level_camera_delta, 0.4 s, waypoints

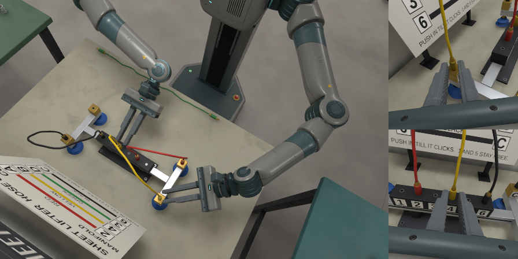R -150 817 290, -44 49 -75, -86 0 51, 19. L 5 821 105, -87 48 -11, -13 0 99, 18. Base. Camera 949, 10 92 38, 99 -11 0

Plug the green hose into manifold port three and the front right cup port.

R546466618527480508500 L639456564494508474500 B500500500
